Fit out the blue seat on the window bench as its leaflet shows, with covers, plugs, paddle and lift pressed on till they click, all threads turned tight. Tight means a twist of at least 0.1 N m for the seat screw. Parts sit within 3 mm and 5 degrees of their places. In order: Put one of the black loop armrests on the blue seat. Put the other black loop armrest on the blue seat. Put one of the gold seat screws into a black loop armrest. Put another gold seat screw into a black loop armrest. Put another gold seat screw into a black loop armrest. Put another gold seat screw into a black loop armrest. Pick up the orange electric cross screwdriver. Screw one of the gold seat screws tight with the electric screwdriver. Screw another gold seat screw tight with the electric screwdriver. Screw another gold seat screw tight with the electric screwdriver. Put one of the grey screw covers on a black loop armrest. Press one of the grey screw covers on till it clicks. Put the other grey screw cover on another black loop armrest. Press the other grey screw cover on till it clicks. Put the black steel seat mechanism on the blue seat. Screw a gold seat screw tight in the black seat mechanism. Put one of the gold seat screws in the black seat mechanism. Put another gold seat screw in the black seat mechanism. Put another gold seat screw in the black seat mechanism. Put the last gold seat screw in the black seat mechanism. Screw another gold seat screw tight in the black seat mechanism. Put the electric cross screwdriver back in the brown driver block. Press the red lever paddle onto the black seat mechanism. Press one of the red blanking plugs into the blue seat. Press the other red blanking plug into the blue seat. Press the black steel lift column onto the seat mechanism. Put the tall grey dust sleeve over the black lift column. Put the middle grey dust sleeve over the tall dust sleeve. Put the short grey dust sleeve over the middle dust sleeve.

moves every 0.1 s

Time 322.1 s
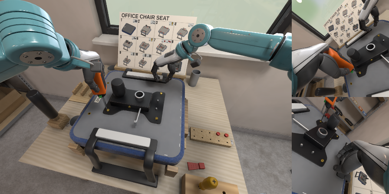C548 R514589360499600500405499531026t515526624i523567625m506567625e589535306 L456565328498600505495505400035t520480624i523429625m506431624e389542283

L501512499
L500511498
hold
L498509500
hold
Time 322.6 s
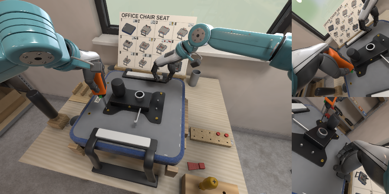C548 R514589360499600500405499531026t515526624i523567625m506567625e589535306 L456565328498600505495504400035t520479624i523428625m506431624e389542283

L501508499
hold
hold
hold
hold
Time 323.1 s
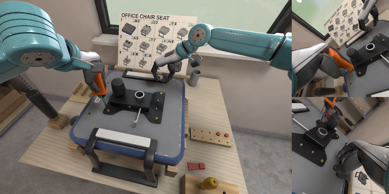C548 R514589360499600500405499531026t515526624i523567625m506567625e589535306 L457566328498600504495504400035t520480624i523429625m506431624e389542283

L500507499
L499507499
L499506499
hold
L500507500
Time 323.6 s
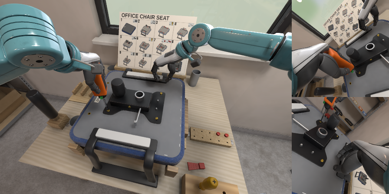C548 R514589360499600500405499531026t515526624i523567625m506567625e589535306 L456566328499600504496504400035t522480624i523428626m506431624e389543283

hold
L501508499
L501508499t496458483i498524492m500517493
hold
L502507499
